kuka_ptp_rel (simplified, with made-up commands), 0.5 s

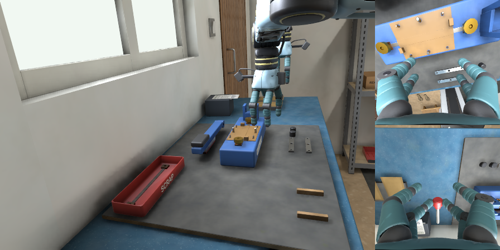R joints 123 36 -127 101 -66 70 128, 483 -162 165, 0 0 -100, -24 97 0, 57, tips 19 -37 131, 19 37 131, -19 16 131, -19 -16 131. L joints 101 44 -107 112 -87 78 -23, 438 147 110, 1 0 -100, 0 -100 0, 78, tips 18 46 130, 19 -48 131, -19 -48 131, -19 48 131. Torso joints 684. Base. Camera 195 865 336, 56 -77 -30, -82 -56 -10

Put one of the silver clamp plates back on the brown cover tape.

R: GRIP(57.7)
L: PTP_REL {A1 -0.70, A2 -0.56, A3 -1.13, A4 4.41, A5 -2.12, A6 -1.58, A7 -12.24}
L: GRIP(33.4)
L: SET_thumb({thumb_x 0.6, thumb_y -18.9, thumb_z -17.4})
L: SET_index({index_x 0.0, index_y 16.9, index_z -18.3})
L: SET_middle({middle_x 0.0, middle_y 17.5, middle_z -18.4})
L: SET_ring({ring_x 0.0, ring_y -17.7, ring_z -18.4})
